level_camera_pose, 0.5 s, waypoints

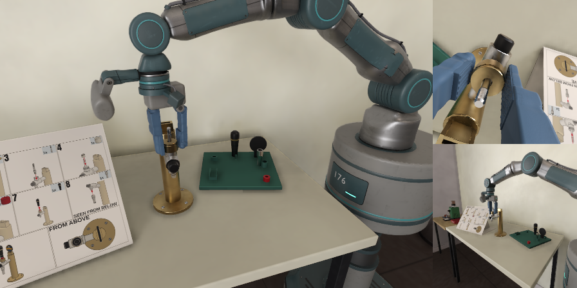R -131 270 544, 1 100 -1, -88 0 -48, 36. Base. Camera 497, -1 43 90, 100 2 0
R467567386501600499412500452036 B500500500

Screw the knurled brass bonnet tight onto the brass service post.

R467568386501600499412500453051
